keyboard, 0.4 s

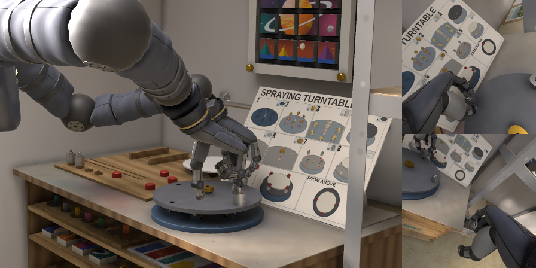R 34 309 1113, 0 100 0, 87 0 49, 36, tips 15 12 124, 15 81 125, 6 44 74, -10 40 66, -21 39 59. L 98 372 1511, 0 100 0, -98 0 -18, 21, tips 15 -28 124, 23 -64 125, 6 -64 125, -10 -42 56, -22 -41 51. Base. Camera 461, 0 18 98, 100 -1 0

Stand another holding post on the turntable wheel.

L> a1 f15 x15
